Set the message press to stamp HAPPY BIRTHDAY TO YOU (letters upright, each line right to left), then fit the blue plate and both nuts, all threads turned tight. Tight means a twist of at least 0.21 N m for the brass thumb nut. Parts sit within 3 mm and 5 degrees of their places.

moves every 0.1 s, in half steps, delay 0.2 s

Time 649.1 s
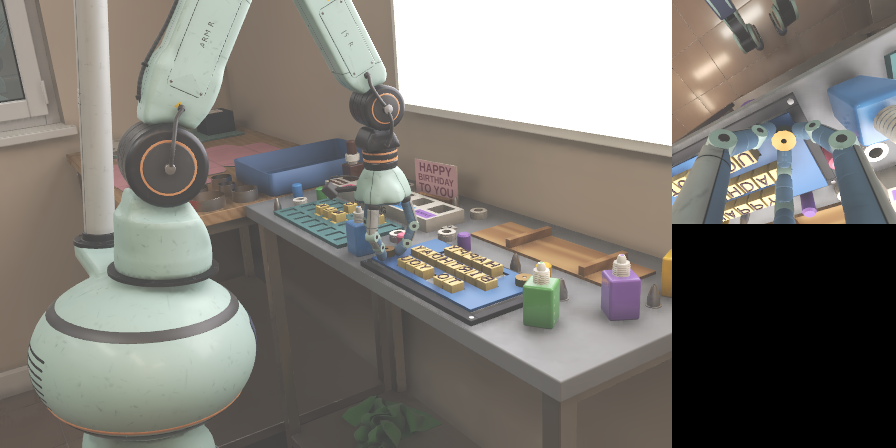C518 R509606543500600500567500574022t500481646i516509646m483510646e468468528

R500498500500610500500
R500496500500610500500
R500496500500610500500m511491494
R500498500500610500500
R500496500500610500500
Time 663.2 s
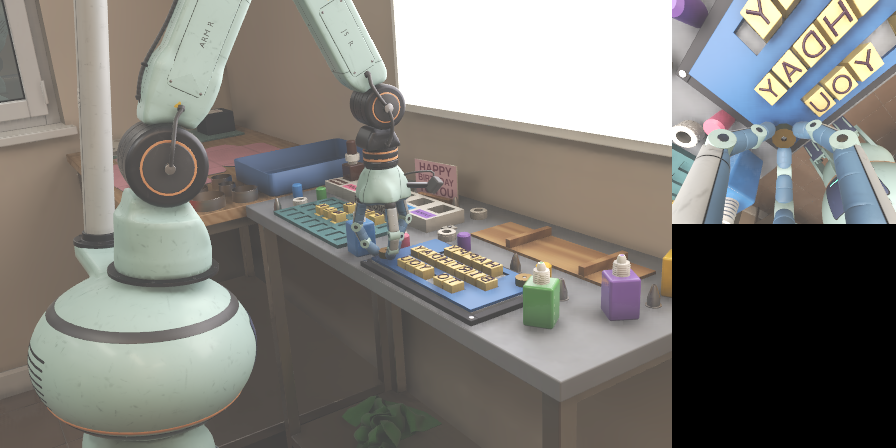C518 R510606543500600500428500431026t500479646i518510646m482511646e468468528

R500500500500390500500t500498500i502501500
R500500500500390500500t500498500i502501500m499501500
R500500500502390500500i502501501m499501501
R500500500502392500500m499501501
R500500500500390500500
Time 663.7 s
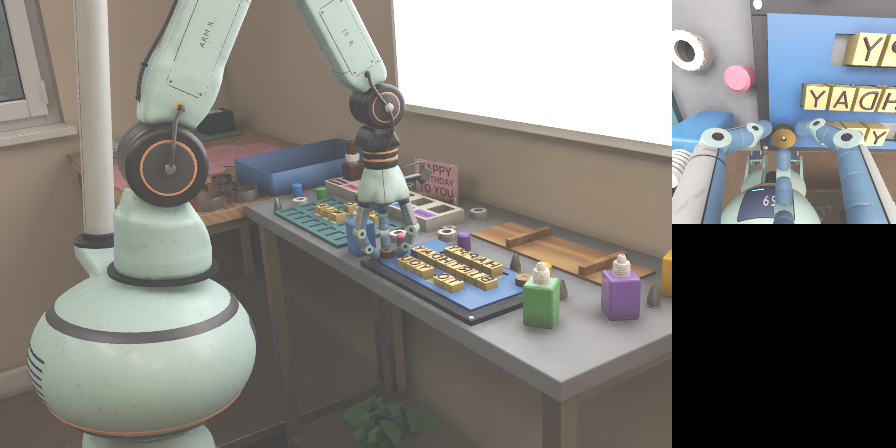C518 R510606543500600499520500402033t500475646i521512646m479512646e468468528

R500500500500390500500i501500500
R500500500500392500500
R500500500500392500500
R500500500500392500500
R500500500500390500500
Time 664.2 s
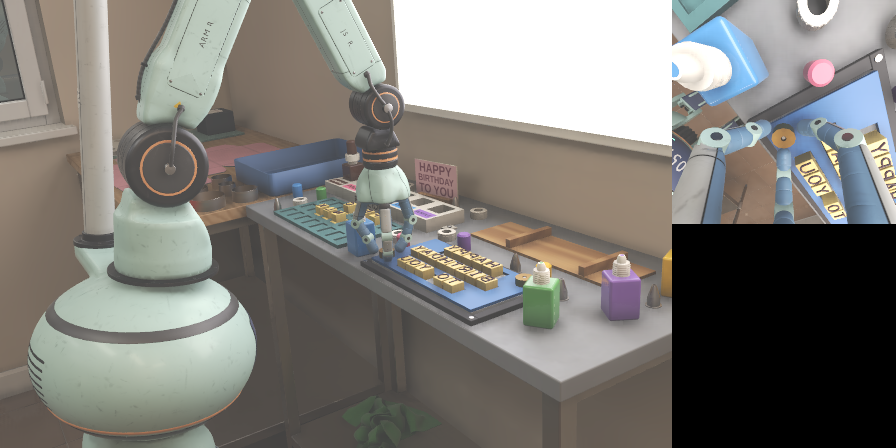C518 R510606543500600500594500466035t500475646i522513647m478513647e468468528

R500500500500392500500
R500500500500390500500
R500500500500390500500
R500500500500390500500
R500500500500390500500
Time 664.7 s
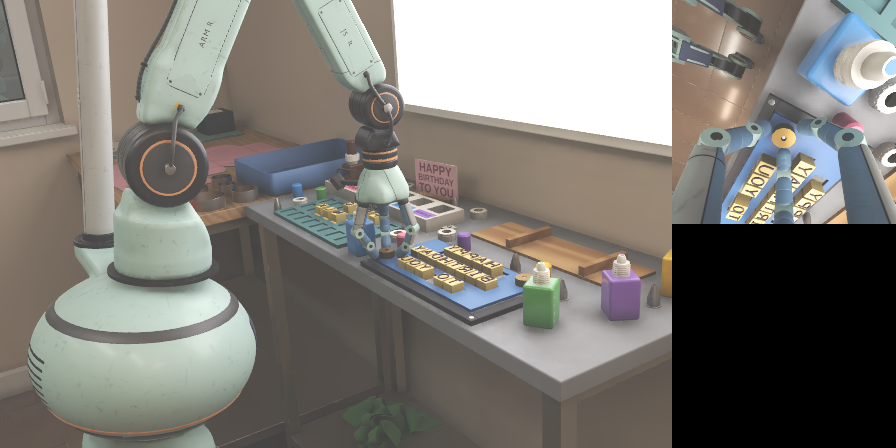C518 R510606543500600500578500563035t500475646i523513647m478513647e468468528

R500500500500390500500
R500500500500390500500
R500500500500392500500
R500500500500392500500
R500500500500392500500
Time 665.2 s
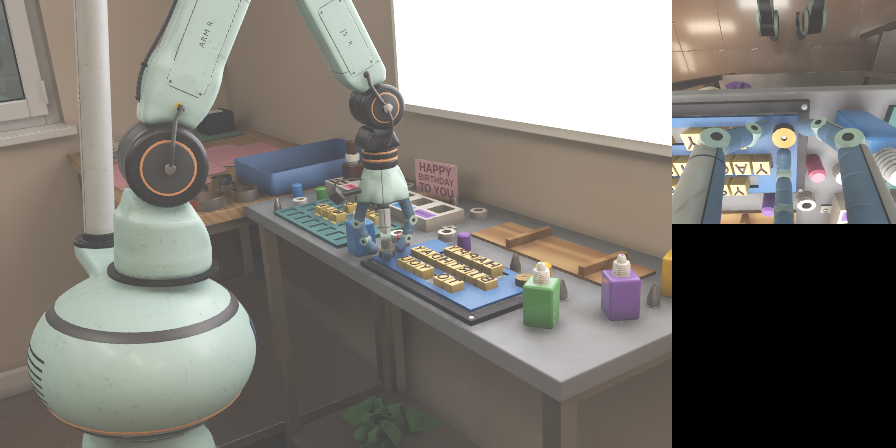C518 R510606543500600500486500599035t500475646i523513647m478513647e468468528

R500500500500392500500t500501500i497498499m503498499
R500500500500390500500t500505498i492496497m508496497
R500500500500390500500t500504500i496498500m504498500
R500500500500392500500t500503501i497499501m503499501
R500500500500416498500t500502501i503502501m497502501
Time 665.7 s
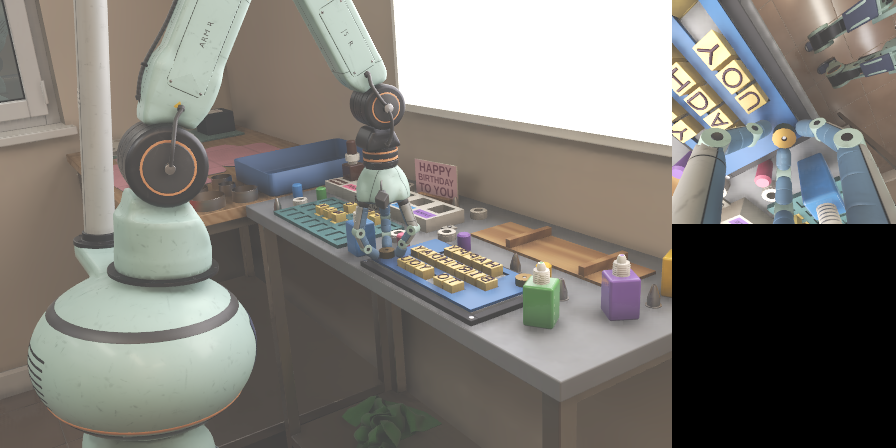C518 R510606543500600500408500539027t500478645i518510645m482510645e468468528

R500500500500458500500t500503500
R500500500500490500500t500503499i495497498m505497498
Rt500506497i489493495m512493495
Rt500509495i485491493m515491493
Rt500509496i488493494
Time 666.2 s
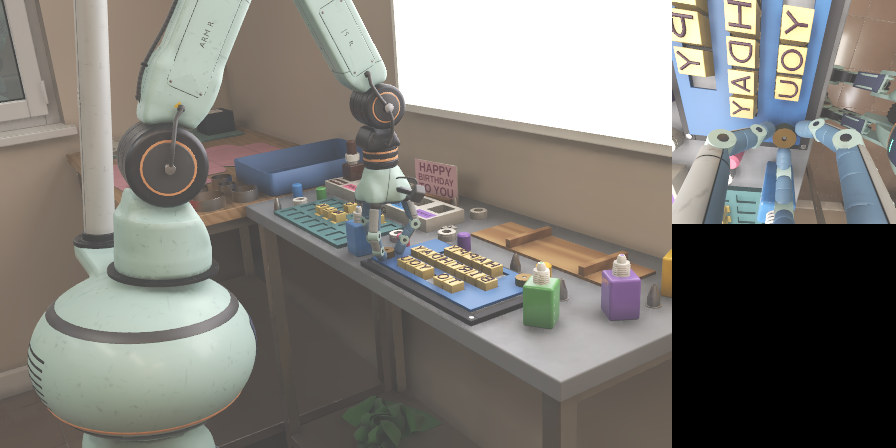C518 R510606543500600500400500491025t500480646i518511646m482510646e468468528

R500500500500508500500t500505498i492496497m508495497
R500500500500546500500
R500498500500586500500
R500500500500606500500
R500500500500610500500t500507497i490495496m509494495
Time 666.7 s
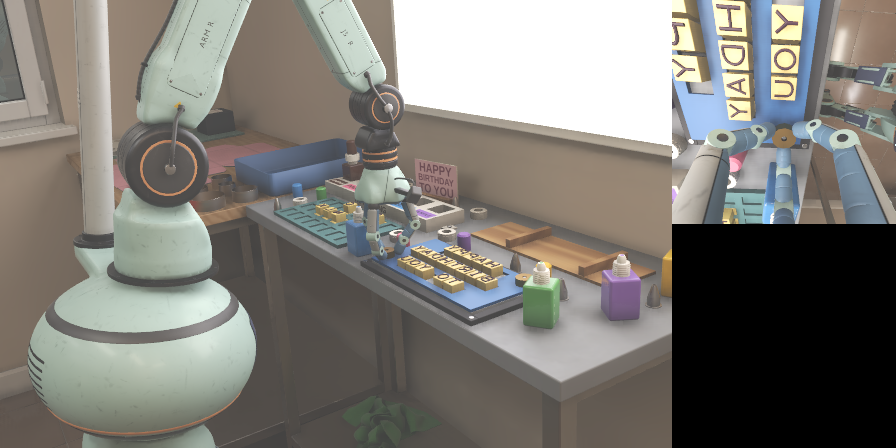C518 R509606543500600500401500515023t500480646i517509646m483510646e468468528

R500500500500610500500t500508497i489495495m511493495
R500500500500608500500t500509496i487494494m512493494
R500500500500608500500
R500500500500610500500i488494494
R500500500500610500500
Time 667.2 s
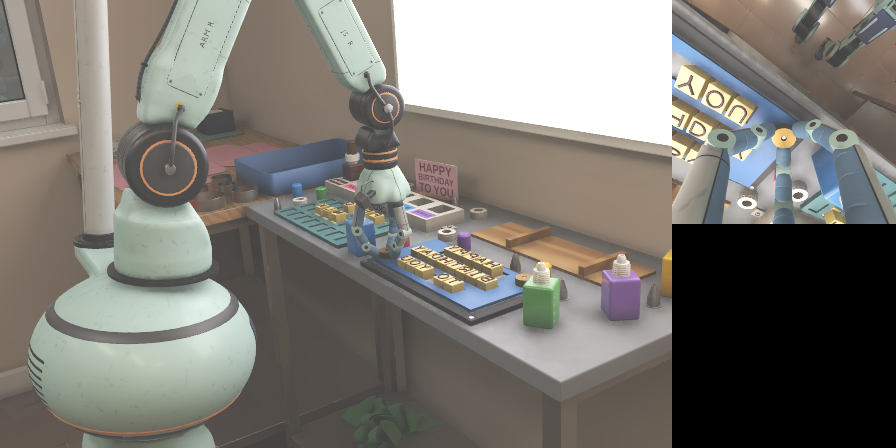C518 R509606543500600500461500592023t500480646i517509646m483509646e468468528

R500500500500610500500
R500498500500610500500
R500498500500610500500
R500500500500610500500
R500500500500610500500
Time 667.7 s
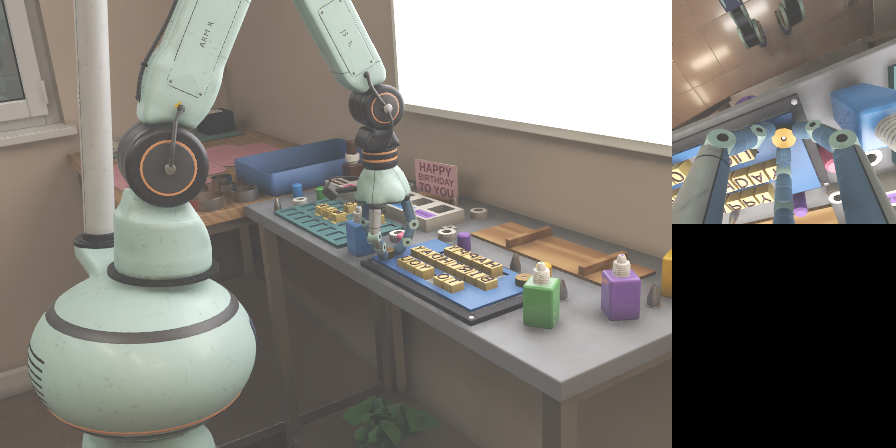C518 R510606543500600500558500581023t500480646i517509646m483509646e468468528

R500498500500610500500
R500498500500610500500m511492493
R500500500500608500500
R500500500500610500500
R500498500500610500500
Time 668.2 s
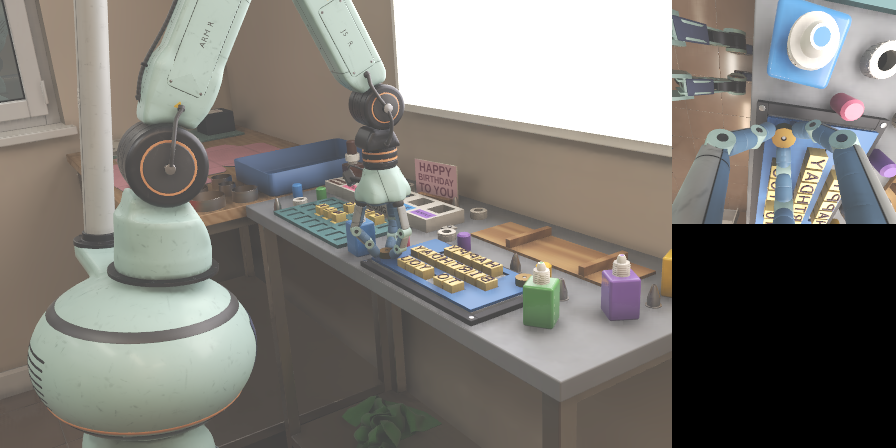C518 R510606543500600500600500492023t500480646i517509646m483509646e468468528

R500498500500610500500
R500498500500610500500
R500498500500610500500
R500498500500610500500
R500498500500610500500
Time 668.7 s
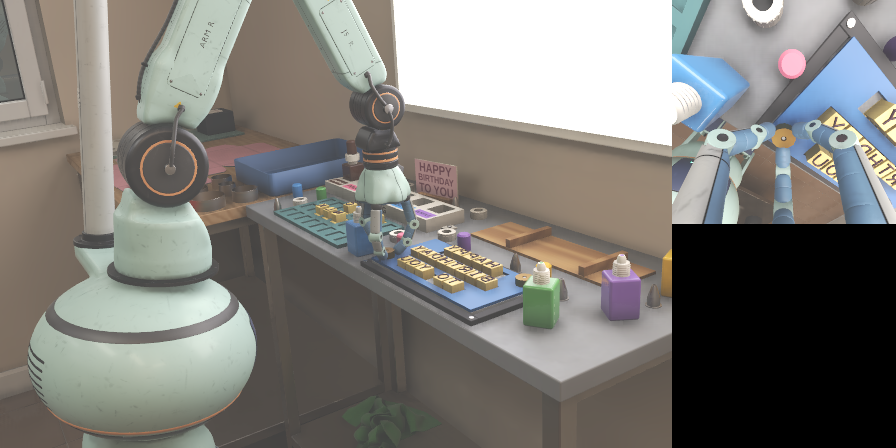C518 R510606543500600500544500410023t500480646i517509646m483508646e468468528

R500498500500608500500
R500498500500610500500t500507497i492495496m509494496
R500498500500610500500t500502499i497498499m503498499
R500498500498596500500t500499500i501501500m499501500
R500498500498520500500t500497500i503502500m497501500
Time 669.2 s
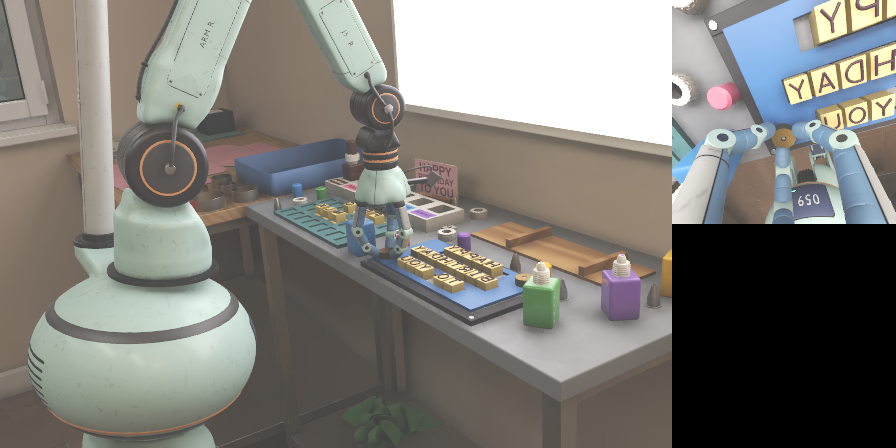C518 R509606543500600500446500416023t500480646i517509646m482509646e468468528

R500500500500436500500t500497500m497501500
R500500500500398500500
R500500500500390500500t500498500i502501500m499502500
R500500500502390500500t500498500i502501500m499502500
R500500500502392500500m499502500
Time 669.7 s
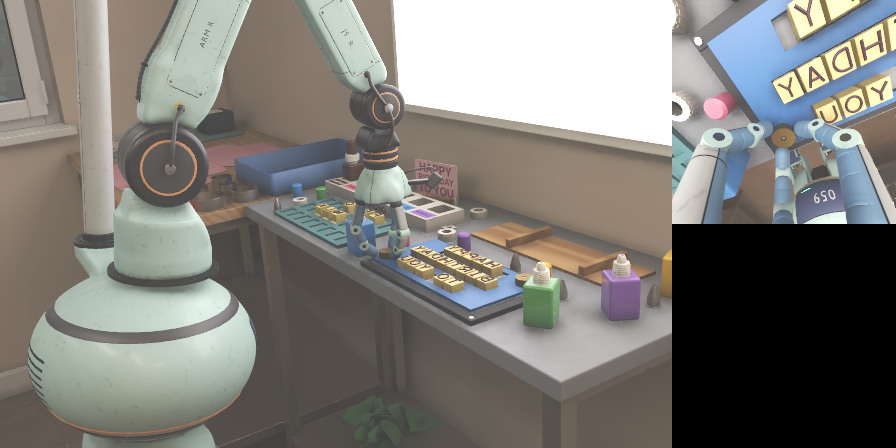C518 R510606543500600499469499405030t500476646i520511646m479510646e468468528

R500500500500390500500i502501501
R500500500500390500500
R500500500500390500500
R500500500500390500500
R500500500500392500500
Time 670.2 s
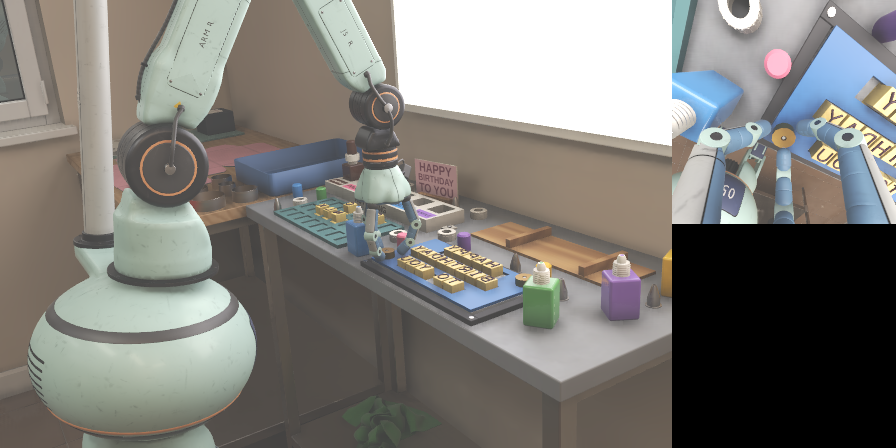C518 R510606543500600500565500424035t500475646i522513647m478512646e468468528

R500500500500392500500
R500500500500390500500t500499501
R500500500500390500500
R500500500500390500500
R500500500500390500500
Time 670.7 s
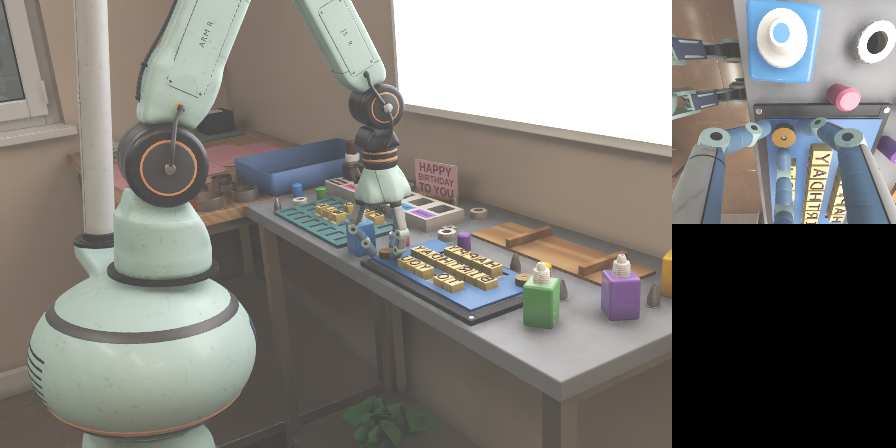C518 R510606543500600500599500517035t500474647i522513647m478512646e468468528

R500500500500390500500
R500500500500392500500
R500500500500392500500
R500500500500392500500
R500500500500390500500
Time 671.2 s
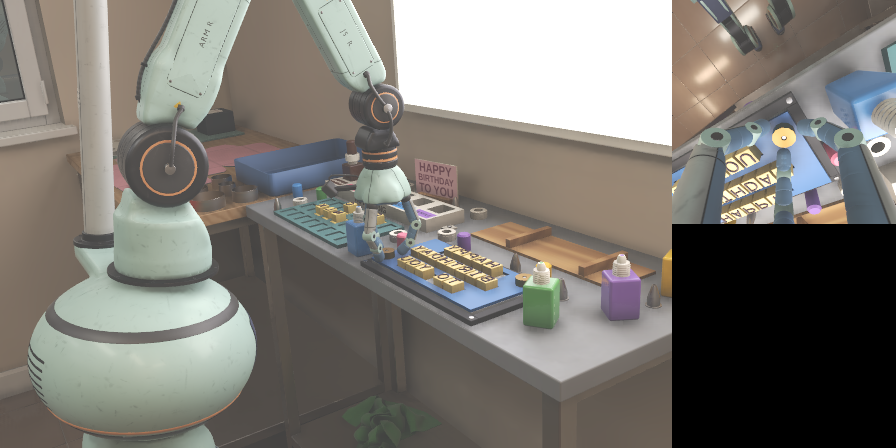C518 R510606543500600500536500593036t500474647i522513647m478512646e468468528

R500500500500390500500
R500500500500392500500
R500500500500390500500t500502500i499500500
R500500500500390500500t500505498i494497498m505498498
R500500500500390500500t500505500i496498500m504498500
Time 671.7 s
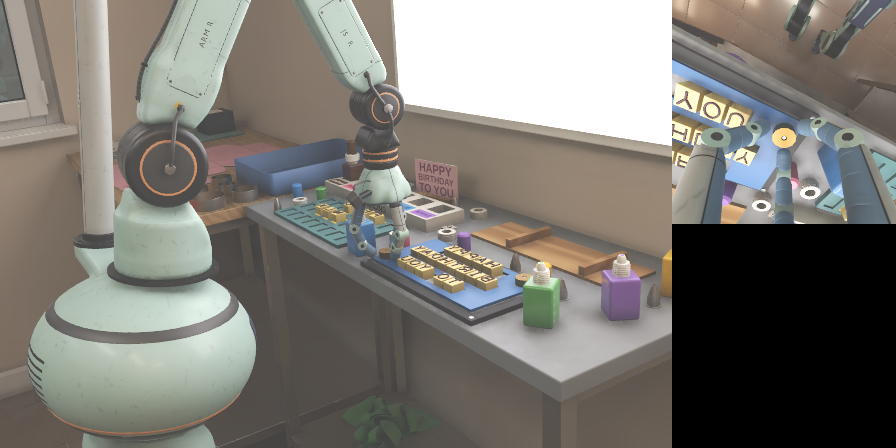C518 R510606543500600500440500580035t500474647i522513647m478512646e468468528

R500500500500392500500t500505500i496498500
R500500500500400500500i497498501m502499501
R500500500500436498500t500503500m503498500
Rt500504498i496497498m504498498
R500500500500496500500t500508496i491494494m509495495
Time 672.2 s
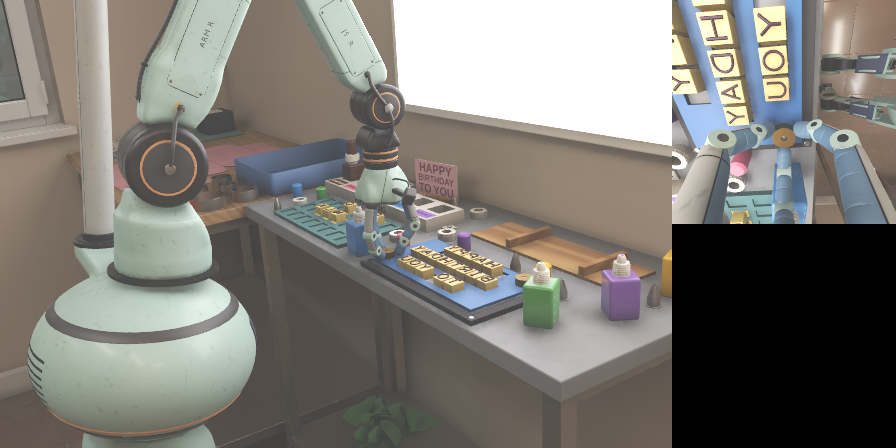C518 R510606543500600500400500496025t500480647i518511647m482511647e468468528

Rt500511495i487492492m513493493
Rt500508496i490493494m510495495
R500498500500508500500t500506497i493495496m508496496
R500498500500546500500m508496497
R500498500500586500500
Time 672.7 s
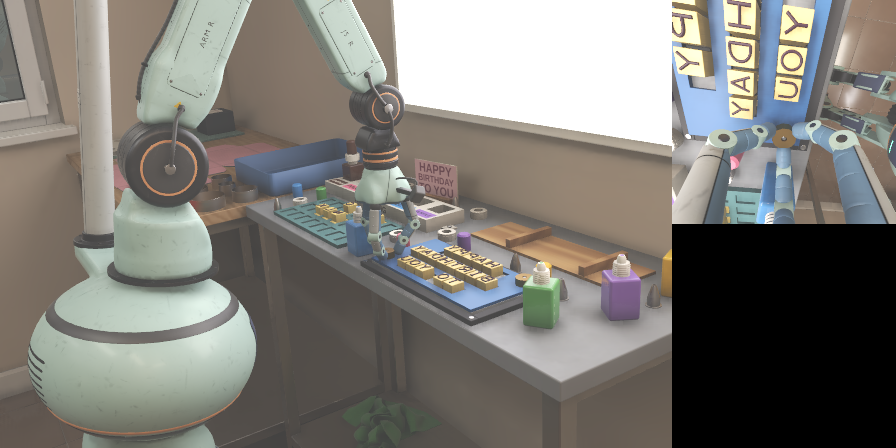C518 R510606543500600500400500492022t500481646i516510646m483510646e468468528

R500498500500604500500i491496496m507495497
R500498500500608500500t500507497i490495495m508494496
R500500500500610500500t500508497i488494495m509493495
R500500500500608500500t500510496i487494494m510492494
R500498500500608500500
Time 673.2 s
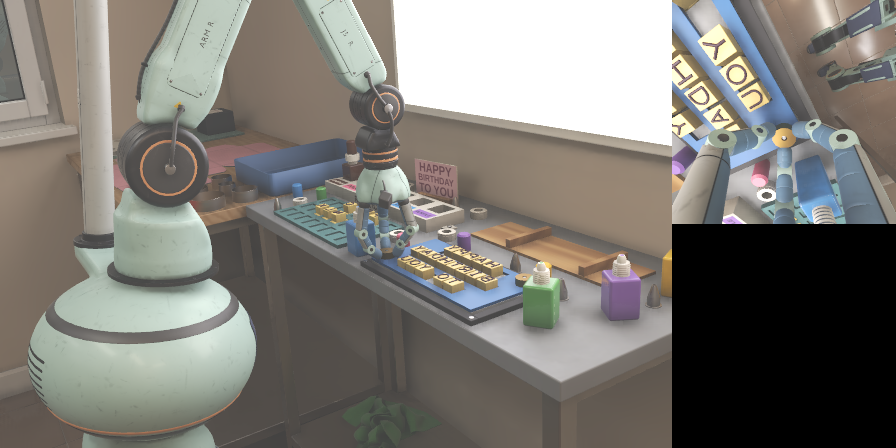C518 R510606543500600500427500568023t500481646i517509646m484511646e468468528

R500498500500608500500
R500498500500608500500t500509496
R500498500500608500500
R500498500500610500500
R500498500500610500500
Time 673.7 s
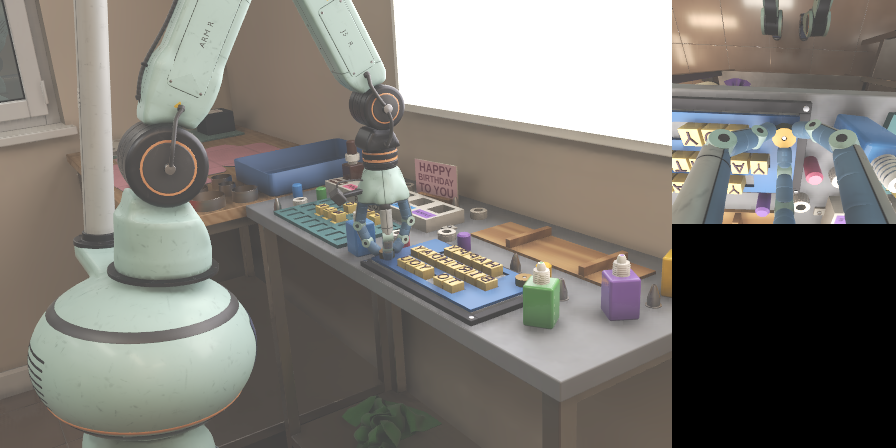C518 R510606543500600500519500598022t500481646i517509646m484510645e468468528

R500498500500608500500
R500498500500608500500t500507497i490496495m507494496
R500498500500608500500t500502499i496499499m503498499
R500498500500600500500t500499500i501501500m499501500
R500498500500548500500t500497500i503502500m497502500
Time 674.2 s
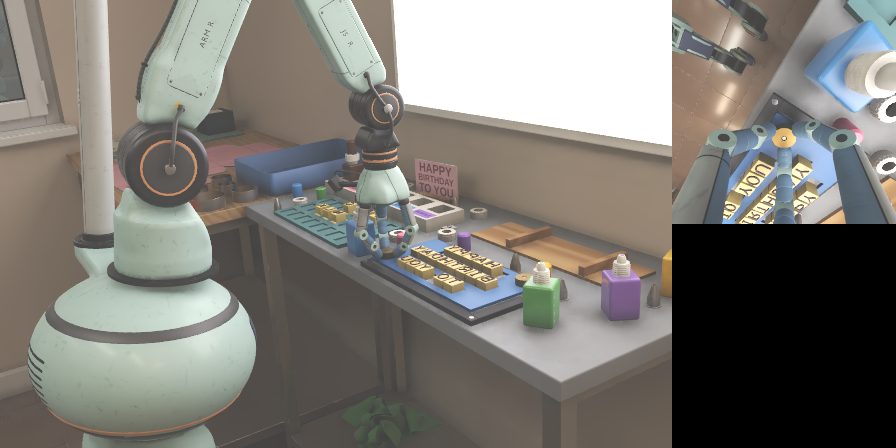C518 R509606543500600500594500535022t500481646i517509646m484510646e468468528

R500500500500494500500t500500499i500500499m499500500
R500500500500470500500t500499500i501501500m498500500
R500500500500464500500t500503501i497499501m502498501
R500500500500464500500
R500500500500468500500t500499500m503498500
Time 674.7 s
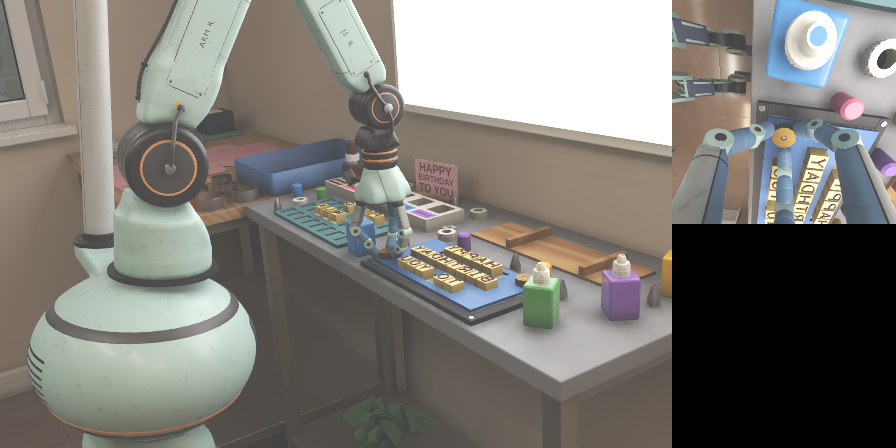C518 R510606543500600500598500517027t500479646i519510646m481511646e468468528

R500500500500480500500t500503498i496497498m504498498
Rt500508496i491494495m509496495
Rt500512495i487491492m513494493
hold
R500500500500502500500t500512494i486490491m514492492
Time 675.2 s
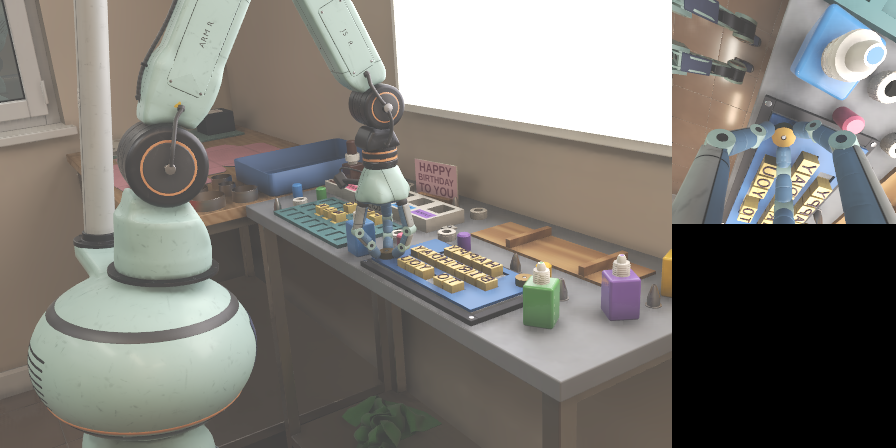C518 R510606543500600500593500536023t500480646i517510646m483510646e468468528

R500500500500518500500t500519490i478485485m522487486
R500498500500534500500t500520490i477485484m523487485
R500498500500540500500i476485484
R500498500500542500500m523487485
R500498500500544500500
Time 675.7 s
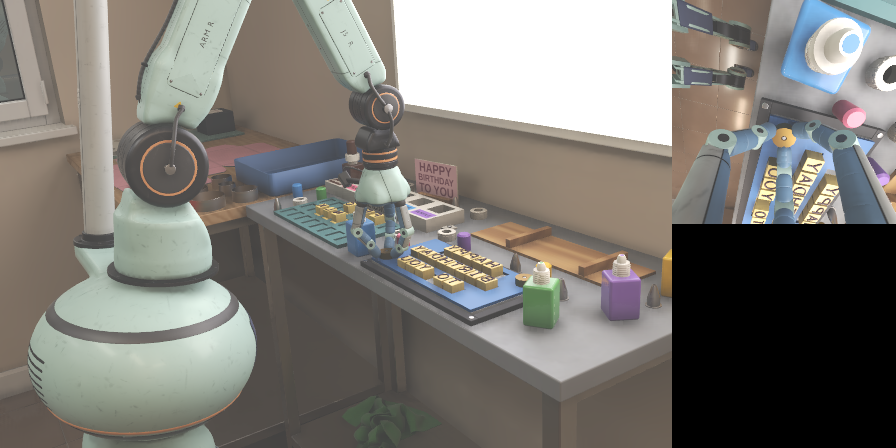C518 R509606543500600500599500516021t500481646i516509646m484510645e468468528

R500498500500544500500
R500498500500542500500
R500498500500542500500
R500498500500542500500
R500498500500542500500i475487484m521484485
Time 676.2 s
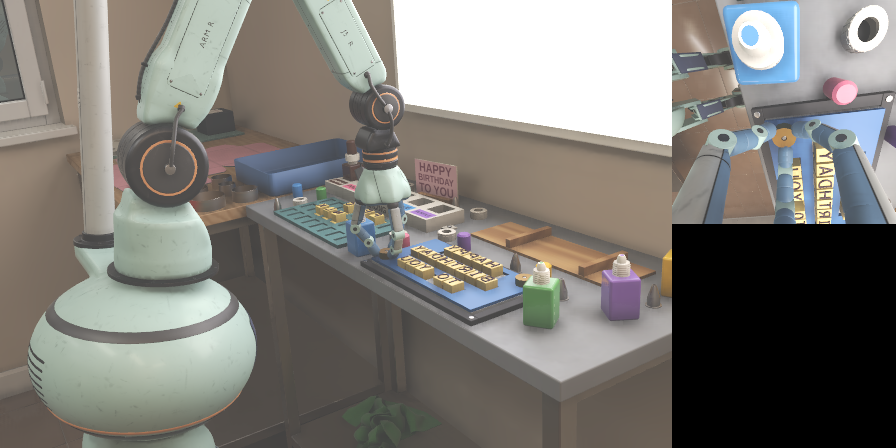C518 R509606543500600500597500476022t500481646i517508646m485511645e468468528

R500498500500542500500
R500498500500542500500i474489484m519482486
R500498500500542498500
R500498500500544498500i473490484
R500498500500544500500
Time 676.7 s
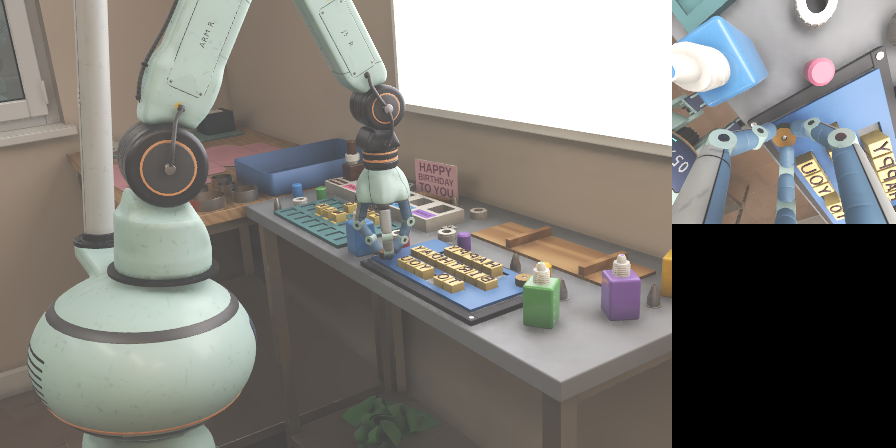C518 R509606543500600500580500440021t500482646i518506646m486512645e468468528

R500498500500542500500i473491484m518481486
R500498500500542500500
R500498500500542500500i472493484m517480486
R502498500500532500500
R502498500500520500500i471494484m517479486
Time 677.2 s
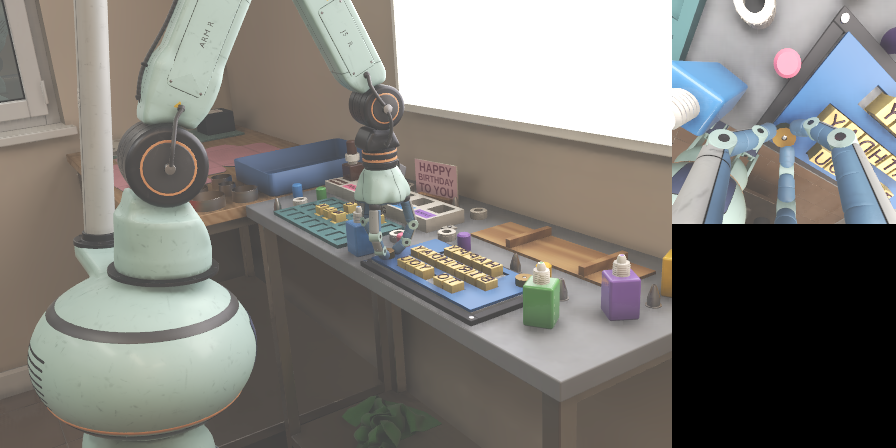C518 R509606543500600500550500414021t500482646i518505646m486512645e468468528

R500498500500516500500
R500498500500516500500i471495484m516478486
R500498500500516500500
R500500500500496500500t501519490i471496484m516477486
hold
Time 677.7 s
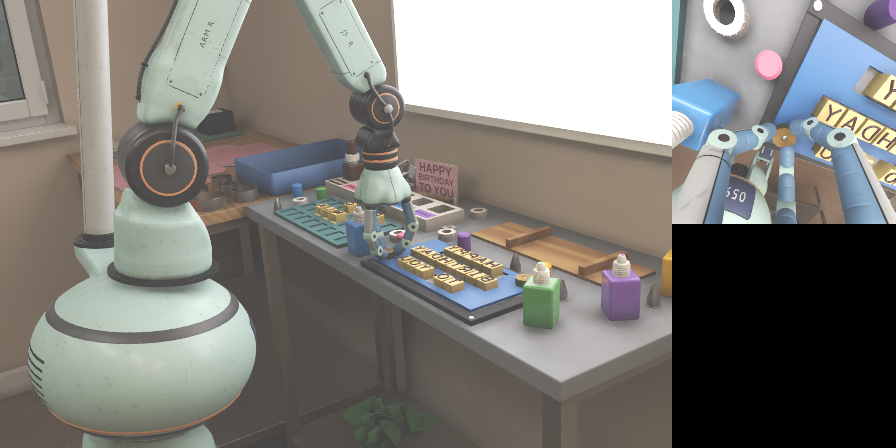C518 R509606543500600500536500407021t500482646i518505645m486512645e468468528

Rt501519490i470497483m516476485
R500500500500500500500
hold
R500500500500504500500
R500500500500510500500
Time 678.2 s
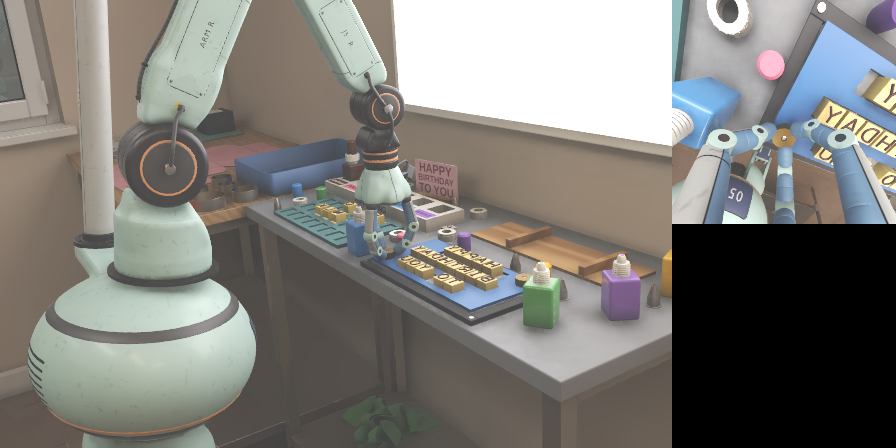C518 R510606543500600500542500409021t500482646i516508645m484510645e468468528

R500500500500512500500
R498500500500510500500
R498500500500508500500
R500500500500508500500
R500500500500498500500
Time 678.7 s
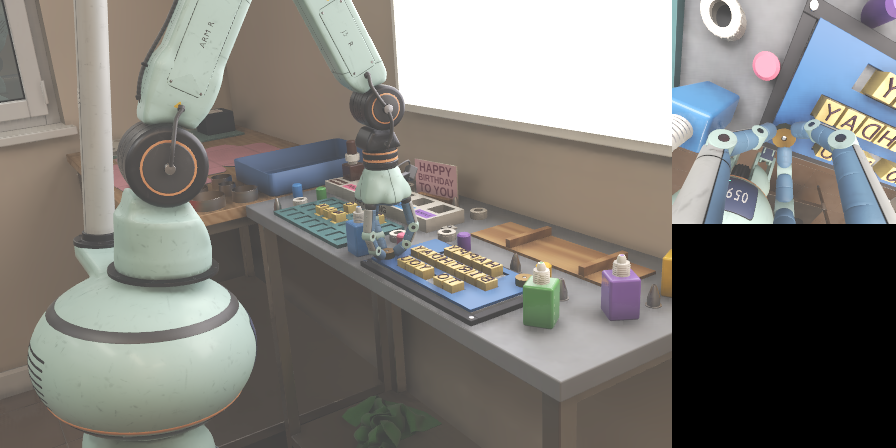C518 R510606543500600500535500406021t500482645i516508645m484510645e468468528

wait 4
Rt500512495i482496492m512486492
Rt500502499i497499499m502497499
Rt500498500i501501500m499501500
Rt500496500i503502500m497501500
Ri502503500m497501500
